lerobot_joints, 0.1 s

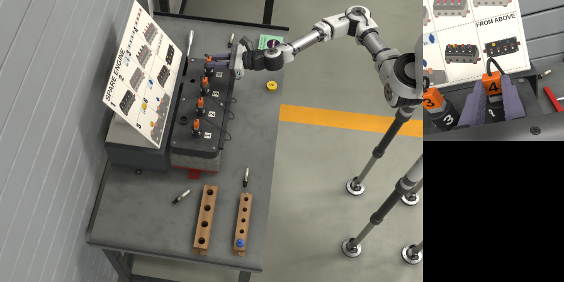R joints 72 81 -93 116 11 -46 75, 883 -100 235, 97 0 -23, 0 -100 0, 21. Torso joints 640. Base. Camera 704 1016 1681, 8 -48 -87, -99 -16 0
{"j1.pos": 71.8, "j2.pos": 80.9, "j3.pos": -92.8, "j4.pos": 115.9, "j5.pos": 10.7, "j6.pos": -46.0, "j7.pos": 74.5, "grip.pos": 19, "t1.pos": 640.1, "forward.pos": 0.0, "left.pos": 0.0, "turn_left.pos": 0.0}

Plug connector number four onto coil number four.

{"j1.pos": 71.6, "j2.pos": 80.0, "j3.pos": -93.6, "j4.pos": 115.2, "j5.pos": 10.3, "j6.pos": -45.8, "j7.pos": 74.3, "grip.pos": 0, "t1.pos": 639.8, "forward.pos": 0.0, "left.pos": 0.0, "turn_left.pos": 0.0}
